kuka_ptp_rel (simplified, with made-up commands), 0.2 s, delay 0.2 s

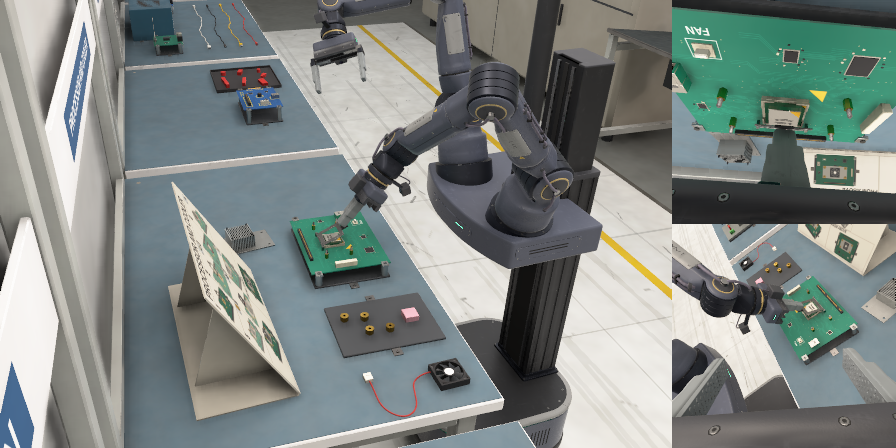R joints -14 4 -26 92 32 84 107, 419 -196 345, 13 75 -65, 85 -42 -32, 110. L joints 0 40 31 119 -105 46 -77, 497 56 91, 62 -4 -78, 6 100 0, 0. Torso joints 523. Base. Camera 957 1341 908, -28 -81 -52, -95 32 0

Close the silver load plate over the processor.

L: PTP_REL {A1 0.09, A2 1.28, A3 -0.51, A4 0.54, A5 -2.29, A6 0.51, A7 2.08}
L: GRIP(0.3)
